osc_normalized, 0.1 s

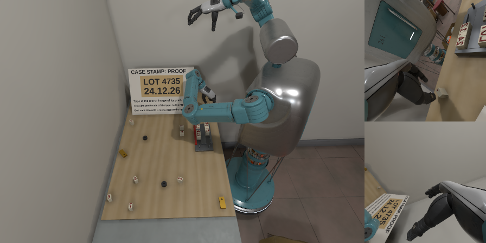R 444 66 584, 43 -12 -89, 76 58 29, 96, tips 15 -12 123, 21 106 124, 4 106 125. L 391 5 91, 2 -24 -97, 99 12 -1, 22, tips 15 -21 125, 16 -72 126, 6 -43 74. Base. Camera -25 899 925, 40 -57 -72, -82 -57 -1

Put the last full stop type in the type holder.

[0.000, 0.000, 0.000, 0.000, 0.000, 0.000, -1.00, 0.000, 0.000, 0.000, 0.000, 0.000, 0.000, 0.000, 0.000, 0.000, 0.005, -0.011, -0.040, -0.005, 0.001, -0.008, 0.55, 0.000, 0.000, 0.000, 0.000, 0.000, 0.000, 0.000, 0.000, 0.000, 0.000, 0.000, 0.000]
